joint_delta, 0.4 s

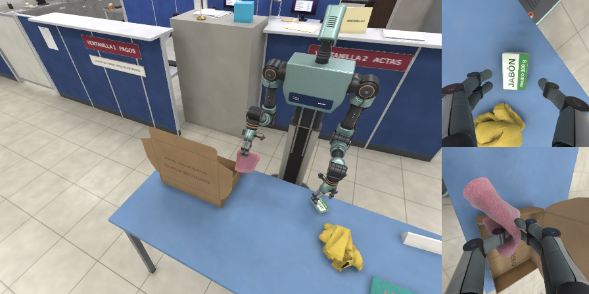R joints -5 -1 137 -1 -103 -1, 437 -236 236, 47 0 -88, 88 0 47, 2, tips 0 -13 144, 12 6 146, -12 8 146. L joints 0 -4 103 -4 -104 -48, 416 220 69, -1 0 -100, -68 73 0, 77, tips 0 48 145, 12 -47 146, -12 -47 147. Torso joints 829. Base. Camera 1311 75 1122, -66 -35 -67, -45 89 -2

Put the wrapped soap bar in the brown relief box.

R500500500500500501498t500528484i500477487m500478488 L494502441503566504501t500500500i500499500m500500500 B500500500
